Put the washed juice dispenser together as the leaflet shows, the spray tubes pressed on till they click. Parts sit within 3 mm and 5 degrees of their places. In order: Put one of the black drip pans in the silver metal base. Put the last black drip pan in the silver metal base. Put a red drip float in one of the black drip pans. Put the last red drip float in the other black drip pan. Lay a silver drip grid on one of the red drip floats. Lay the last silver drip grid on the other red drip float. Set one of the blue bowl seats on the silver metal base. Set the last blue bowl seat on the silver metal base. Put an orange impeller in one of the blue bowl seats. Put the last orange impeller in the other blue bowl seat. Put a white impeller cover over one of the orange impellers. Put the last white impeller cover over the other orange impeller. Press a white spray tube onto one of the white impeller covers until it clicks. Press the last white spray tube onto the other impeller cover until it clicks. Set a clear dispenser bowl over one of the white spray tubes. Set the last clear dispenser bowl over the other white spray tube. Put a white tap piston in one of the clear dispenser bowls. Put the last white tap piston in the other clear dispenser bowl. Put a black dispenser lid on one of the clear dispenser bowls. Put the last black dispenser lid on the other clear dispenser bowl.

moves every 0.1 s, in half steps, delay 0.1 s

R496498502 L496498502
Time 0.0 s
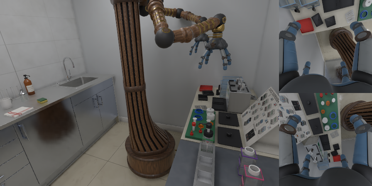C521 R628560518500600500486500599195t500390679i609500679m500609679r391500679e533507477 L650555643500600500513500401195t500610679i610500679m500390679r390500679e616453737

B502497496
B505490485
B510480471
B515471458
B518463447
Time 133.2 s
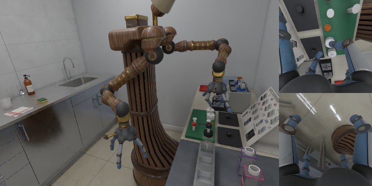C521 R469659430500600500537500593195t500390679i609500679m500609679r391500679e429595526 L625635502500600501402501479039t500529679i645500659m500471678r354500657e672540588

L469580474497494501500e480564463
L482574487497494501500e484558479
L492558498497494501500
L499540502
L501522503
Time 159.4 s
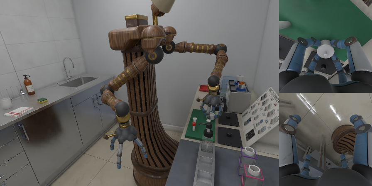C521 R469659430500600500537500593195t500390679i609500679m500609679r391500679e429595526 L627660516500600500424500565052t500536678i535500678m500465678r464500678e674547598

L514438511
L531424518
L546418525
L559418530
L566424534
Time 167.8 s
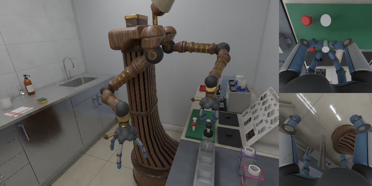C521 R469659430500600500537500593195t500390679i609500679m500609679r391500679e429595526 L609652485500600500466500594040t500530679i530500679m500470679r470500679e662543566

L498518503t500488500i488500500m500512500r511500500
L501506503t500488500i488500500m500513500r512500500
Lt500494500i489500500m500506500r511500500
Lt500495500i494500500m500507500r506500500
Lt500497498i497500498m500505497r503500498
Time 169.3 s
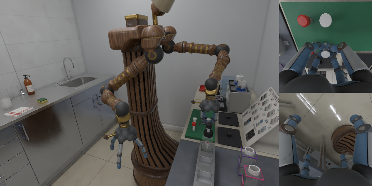C521 R469659430500600500537500593195t500390679i609500679m500609679r391500679e429595526 L609653485500600500467500594012t500516679i516500678m500484679r483500678e662543566

L522450525500490500500
L543440542500484500500
L556438554499482502500
L564444561500482500500t500491495i490500495m499514493r512500494e536466580
L566452565502482501500t500490494i488500494m499515492r513500493
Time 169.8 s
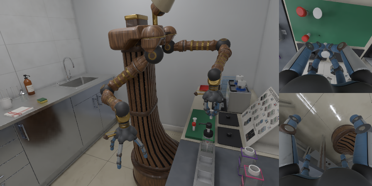C521 R469659430500600500537500593195t500390679i609500679m500609679r391500679e429595526 L618639493500600499456501590012t500516679i516500678m500484679r483500678e668534578

L566456565502480501500t500489494i487500493m499516491r514500492
L568460566502480501500
L570460567502482501500i488500493
L570462567503482499500
L570462567501482498500
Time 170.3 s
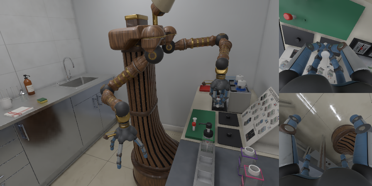C521 R469659430500600500537500593195t500390679i609500679m500609679r391500679e429595526 L639626513500600500439500579012t500515679i515500678m500484679r484500678e676523607

L570462567500480500500
L571462568500480500500t500491495i490500495m499514492r512500494
L570462567502482501500t500490494i489500494m499516491r513500493
L570462567502482501500t500491495i490500495m499514492r512500494
L570462567501482498500t500492495i492500495m500513493r510500494
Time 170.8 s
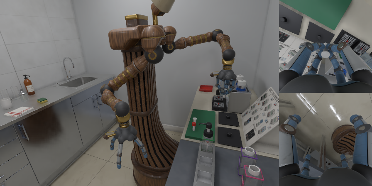C521 R469659430500600500537500593195t500390679i609500679m500609679r391500679e429595526 L659616531499600500425500567012t500515679i515500678m500484679r483500678e676515632

L570460567501482498500t500492496i493500496m500512494r510500495
L570462567502480501500
L570462567502480501500i492500496m499513493
L570462567501482498500m499512493
L570462567501482498500
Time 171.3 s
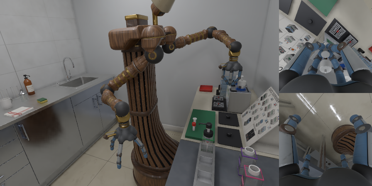C521 R469659430500600500537500593195t500390679i609500679m500609679r391500679e429595526 L677606548499600500415500553012t500515679i516500678m500484679r483500679e672510648

L570462567500482500500
L568462566500480500500
L570462567501480498500
L570464567501482498500
L570466567503482499500
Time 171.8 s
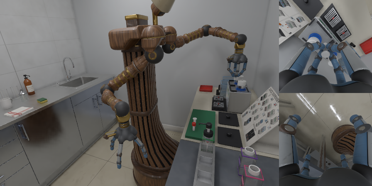C521 R469659430500600500537500593195t500390679i609500679m500609679r391500679e429595526 L697596566500600500407500537012t500515679i516500678m500484679r483500679e666505664

L568468566502482501500
L561474557500484500500
L552484550501486498500m499512494
L535498535501490498500t500491495i491501496m499514493r511500494
L518508520501494498500t500492496i493501497m499512494r510500495
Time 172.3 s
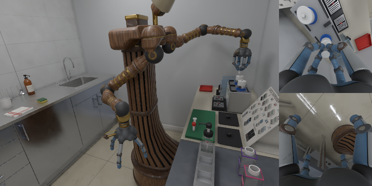C521 R469659430500600500537500593195t500390679i609500679m500609679r391500679e429595526 L717588584499600500402499520012t500515679i516500678m500484679r483500679e662504672

L507510509501496498500
L499506502i493500496
hold
hold
hold
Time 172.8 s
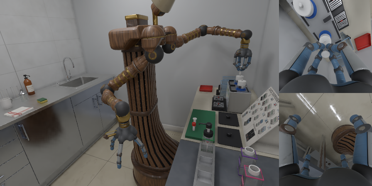C521 R469659430500600500537500593195t500390679i609500679m500609679r391500679e429595526 L718590586500600500402500518012t500516679i516500678m500484679r483500679e662504672

hold
hold
hold
L497498498
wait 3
L499506502t500487493i487500493m499518490r515501491
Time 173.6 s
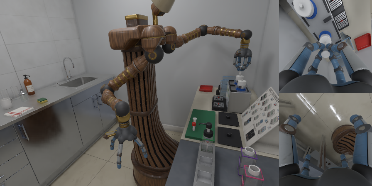C521 R469659430500600500537500593195t500390679i609500679m500609679r391500679e429595526 L718590585500600500402500518012t500516679i516500678m500484679r483500679e663504672

L497514501t500483490i481500489m499524485r522501487
L498518499i481500488r522501486
L498518499m499525485
L497518501m499524485r521500487
L496516502
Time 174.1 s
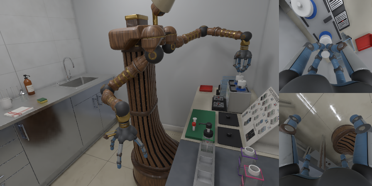C521 R469659430500600500537500593195t500390679i609500679m500609679r391500679e429595526 L718595585500600500402500518011t500515679i515500678m500484679r484501678e663507672

L497512501
L499516502t500481488i478501487m500528482r525500484
L499520502t500479486i475501484m500531479r528500481
L499520502t500476484i472501481m500534475r531500478
L497514501t500477485i468500477m500535475r532500477
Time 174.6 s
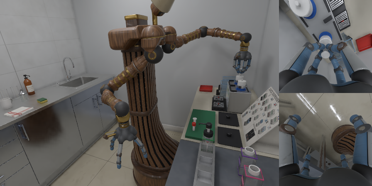C521 R469659430500600500537500593195t500390679i609500679m500609679r391500679e429595526 L718596585500600500402500518011t500514678i515500678m500484679r484500678e664508671

L497506501t500476484i467500476m500536474r533500476
L499500502r534500476
L497494501
L497490501
L497490501t500478486i470500479m500533477r531500479
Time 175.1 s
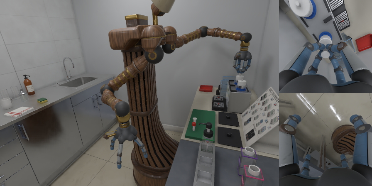C521 R469659430500600500537500593195t500390679i609500679m500609679r391500679e429595526 L718596585500600500402500518010t500514678i515500677m500484679r484500678e663507672

Lt500483490i477500485m500527483r524500485
hold
Lm500526483
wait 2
L497500501
L497502501t500483490i478500486m500526484r523500485
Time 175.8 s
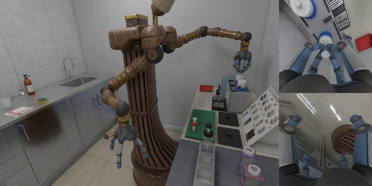C521 R469659430500600500537500593195t500390679i609500679m500609679r391500679e429595526 L718595585500600500402500518011t500515679i515500678m500484679r484500678e663507672

L497502501
L497502501t500487493i483500490m500520489r518500490
Lt500496498i494500497m500507497r506500497
Lt500501500i501500500m500499500r499500500
Lt500501500
Lt500502499i501500499m500499499r499500499
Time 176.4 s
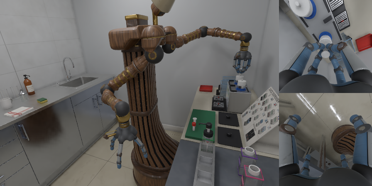C521 R469659430500600500537500593195t500390679i609500679m500609679r391500679e429595526 L718596585500600500402500518015t500517679i517500678m500482680r482500679e663507672

L499500502t500502499i502500499m500498499r498500499
Lt500504499i504500499m500496499r496500499
Lt500503500
L497496501t500503500i504500500m500496500
L497482501t500508500i509500501m500492500r492500501
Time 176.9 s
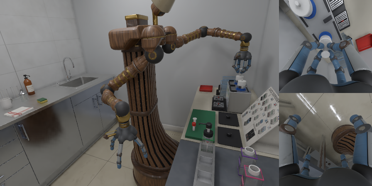C521 R469659430500600500537500593195t500390679i609500679m500609679r391500679e429595526 L718596585500600500402500518022t500521678i520500677m500479678r479500677e663507672

L497466501t500504500i504500501m500496500r496500501
L497456501t500507500i507500501m500494500r493500501
L497454498500502500500t500504501i504500501
L485456491500504500500
L470464480500508500500
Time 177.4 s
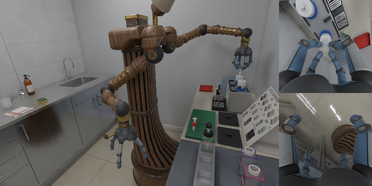C521 R469659430500600500537500593195t500390679i609500679m500609679r391500679e429595526 L717585585500600500402500519038t500529679i529500679m500471678r471500679e662502672

L445484463500514500500
L424504448502518501500
L414518442500518500500
L414526442499518502500e512500477
L415532443499518502500
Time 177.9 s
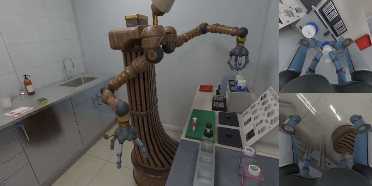C521 R469659430500600500537500593195t500390679i609500679m500609679r391500679e429595526 L700586572500600500406500533039t500530679i529500679m500471678r470500679e663500669

L417534444499518502500
L416536445499518502500
L417536444500518500500
L417538444500518500500
L416538445499520502500
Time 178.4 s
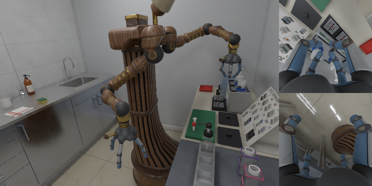C521 R469659430500600500537500593195t500390679i609500679m500609679r391500679e429595526 L677596556501600501413500549039t500530679i529500679m500471678r470500679e668502658

L416536445499520502500
L416536445497518501500
L416536445497518501500
L417536444499518502500
L417536444500518500500
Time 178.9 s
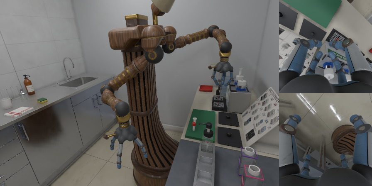C521 R469659430500600500537500593195t500390679i609500679m500609679r391500679e429595526 L653607540500600500424500564039t500530679i529500679m500471678r470500679e674508640

L418536446500518500500
L418536446497518501500
L418536446497518501500
L418536446499520502500
L418536446500520500500
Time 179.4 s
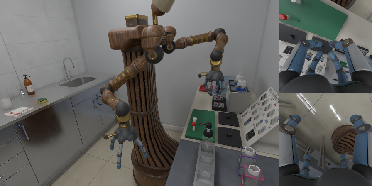C521 R469659430500600500537500593195t500390679i609500679m500609679r391500679e429595526 L630618524500600501436500577039t500530679i529500679m500471678r470500679e676515614

L418538446498518499500
L418536446497518501500
L418536446497518501500
L418538446497518501500
L418542446499518502500
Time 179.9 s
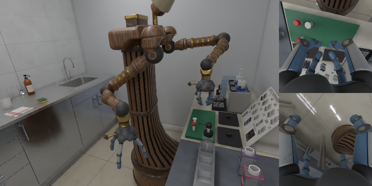C521 R469659430500600500537500593195t500390679i609500679m500609679r391500679e429595526 L608629508500600501451500587039t500530679i529500679m500471678r470500679e671525586

L423544450500518500500
L431544456498518499500
L443542463497514501500
L465538481497508501500
L487530495497504501500
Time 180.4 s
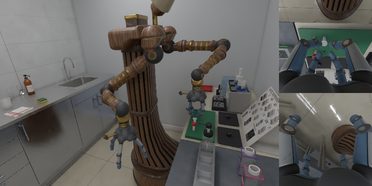C521 R469659430500600500537500593195t500390679i609500679m500609679r391500679e429595526 L589641495500600501465499594039t500530679i529500679m500471678r470500679e660535563

L497520501497502501500
L499510502
L499504502
hold
hold
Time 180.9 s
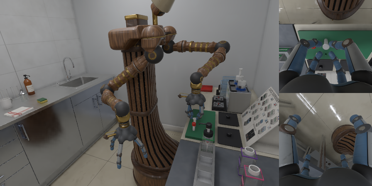C521 R469659430500600500537500593195t500390679i609500679m500609679r391500679e429595526 L588646494500600500466500594039t500530679i529500679m500471678r470500679e659538561

hold
hold
hold
L501498505
hold
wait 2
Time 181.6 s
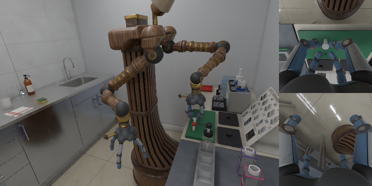C521 R469659430500600500537500593195t500390679i609500679m500609679r391500679e429595526 L588646495500600500466500594039t500530679i529500679m500471678r470500679e659538561

L499514502
L500530504
L500540504
L499542502t500497499i498500500m500502500r502500500
L499532502t500491499i492500500m500507500r508500500
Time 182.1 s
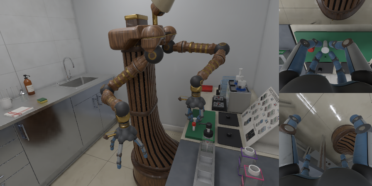C521 R469659430500600500537500593195t500390679i609500679m500609679r391500679e429595526 L589653495500600500466500594039t500530679i529500679m500471678r470500679e659542561

L501520503t500488500i488500500m500511500r512500500
Lt500489500i488500500m500511500r512500500
L498500503t500493500m500509500r509500500
Lt500497498i494500497m500506497r506500497
Lt500494496i490500494m500510494r510500494
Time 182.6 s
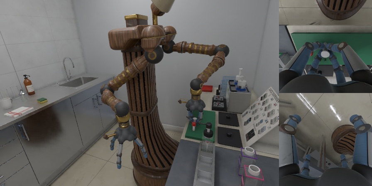C521 R469659430500600500537500593195t500390679i609500679m500609679r391500679e429595526 L589657495500600500466500594015t500516679i517500680m500482679r483500680e658545560

Lt500490494i485500491m500514491r514500491
Lt500491495i486500492m500513493
Li487500493
hold
hold
L499484502
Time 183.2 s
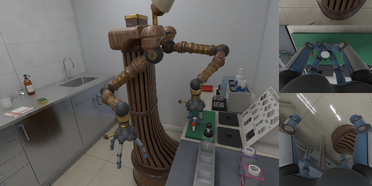C521 R469659430500600500537500593195t500390679i609500679m500609679r391500679e429595526 L588657495500600500466500594012t500515678i516500678m500483678r484501678e658545560

L501470503
L504464505
L513462510500498500500
L536452521500494500500
L560444531500490500500
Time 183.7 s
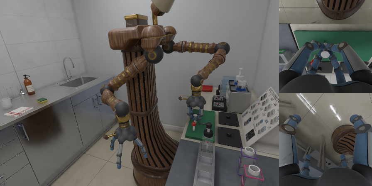C521 R469659430500600500537500593195t500390679i609500679m500609679r391500679e429595526 L590649496500600500466500594012t500515678i516500678m500483678r484501678e660540562

L574446540500488500500
L581450544502488501500e537464578
L583452545502490501500e534470583
L583454545500490500500e530464586
L583452545501490498500e523460579
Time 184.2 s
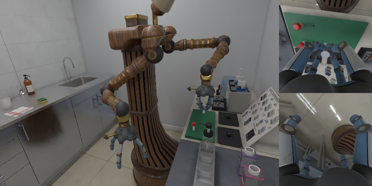C521 R469659430500600500537500593195t500390679i609500679m500609679r391500679e429595526 L611635506500600499456500590012t500515678i516500678m500484678r484501678e671529584

L584452543503490499500
L581454544502488501500i487501493m501512494r512499494
L583452545500488500500
L583452545501488498500
L584454543501490498500
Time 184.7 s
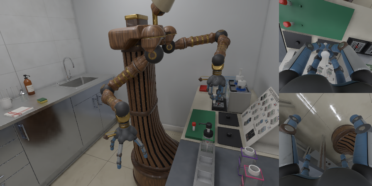C521 R469659430500600500537500593195t500390679i609500679m500609679r391500679e429594526 L634622518499600500447500585012t500515678i516500678m500483678r484500678e676518608

L583454545500490500500
L585452546500488500500
L585452546501488498500
L583452545501490498500
L581454544502490501500
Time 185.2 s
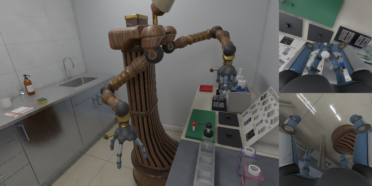C521 R469659430500600500537500593195t500390679i609500679m500609679r391500679e429594526 L661607531500600500437500578012t500515678i516500678m500483678r484500678e675508632

L584452543502488501500
L584452543501488498500i487500493m500513493r512501493
L583452545501490498500
L583454545501490498500
L581456544501488498500
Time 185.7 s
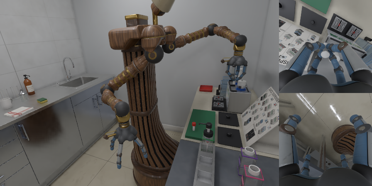C521 R469659430500600500537500593195t500390679i609500679m500609679r391500679e429594526 L685594543500600500430500571012t500515678i516500678m500484678r484501678e672503645

L574464540500490500500
L565476536501492498500
L542496523501494498500
L521512512
L508514507501498498500
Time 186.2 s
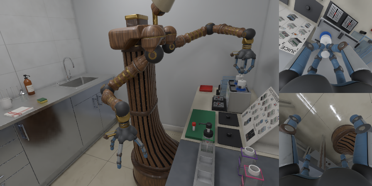C521 R469659430500600500537500593195t500390679i609500679m500609679r391500679e429594526 L702588552499600500424499565012t500515678i516500678m500484678r484501678e671503650

L501508503
hold
L497500501
hold
hold
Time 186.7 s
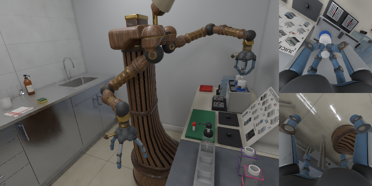C521 R469659430500600500537500593195t500390679i609500679m500609679r391500679e429594526 L702590552500600501424500565012t500515678i516500678m500484678r484501678e671503649

hold
hold
L497498501
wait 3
L499506502497500501500t500485491i478500486m500522486r521500487
L499514502t500477484i466500475m500533475r533500476
L499518502498500499500t500475483i464500473m500535473r534500474
L497520501
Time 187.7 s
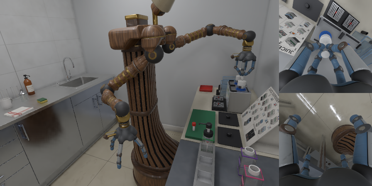C521 R469659430500600500537500593195t500390679i609500679m500609679r391500679e429594526 L702592552500600499424500565011t500515677i515500677m500484677r485501677e671505650

L496518502i465501474m501534475
L497514501
L499512502
L498516503
L499518502
